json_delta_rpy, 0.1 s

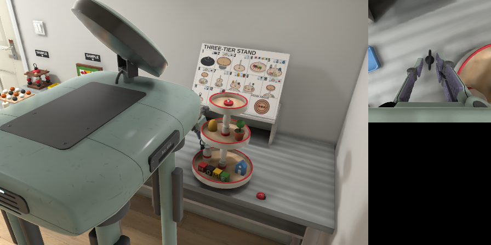R 680 -14 76, 37 -15 -92, -36 -93 0, 30. Base. Camera -427 -422 816, 79 36 -49, 42 -91 1

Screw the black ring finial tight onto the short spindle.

{"arm": {"grip": 0.00}}
